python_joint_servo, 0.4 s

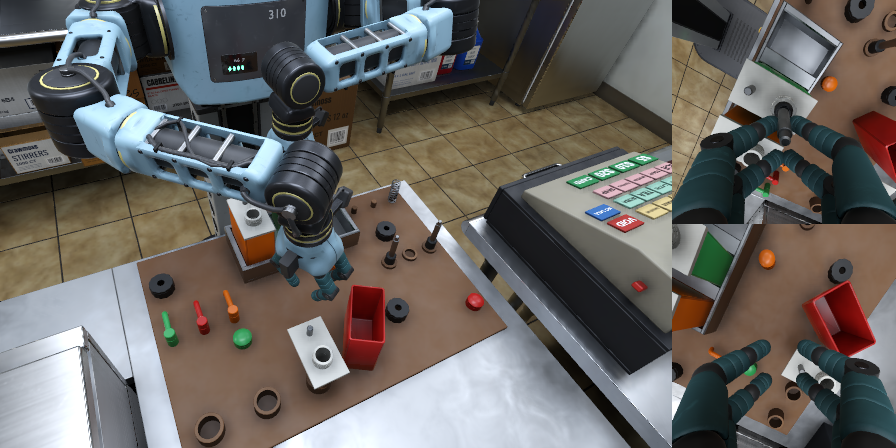R joints 95 20 -90 64 102 -91 15, 561 -86 184, -7 13 -99, 87 49 0, 24, tips 19 -20 131, 19 20 131, -19 20 131, -19 -20 131. L joints 105 9 -96 95 -75 86 115, 392 -48 192, -1 1 -100, 87 50 -1, 7, tips 19 11 132, 19 -12 131, -19 -7 129, -19 6 129. Torso joints 690. Base. Camera 862 -257 703, -55 36 -75, 46 88 9
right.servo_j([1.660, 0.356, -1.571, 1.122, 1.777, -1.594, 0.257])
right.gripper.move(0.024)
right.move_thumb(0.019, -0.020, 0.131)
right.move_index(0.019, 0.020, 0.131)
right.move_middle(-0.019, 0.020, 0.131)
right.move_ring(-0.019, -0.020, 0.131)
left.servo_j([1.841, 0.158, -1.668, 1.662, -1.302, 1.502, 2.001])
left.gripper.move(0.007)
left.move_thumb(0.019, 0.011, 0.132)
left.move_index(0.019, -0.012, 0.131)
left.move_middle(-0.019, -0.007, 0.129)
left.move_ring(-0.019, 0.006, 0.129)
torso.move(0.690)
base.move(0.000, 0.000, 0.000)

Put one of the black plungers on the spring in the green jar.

right.move_index(0.019, 0.021, 0.131)
right.move_middle(-0.019, 0.021, 0.131)
left.servo_j([1.812, 0.156, -1.698, 1.675, -1.335, 1.467, 2.010])
left.gripper.move(0.005)
left.move_thumb(0.019, 0.011, 0.131)
left.move_index(0.019, -0.011, 0.130)
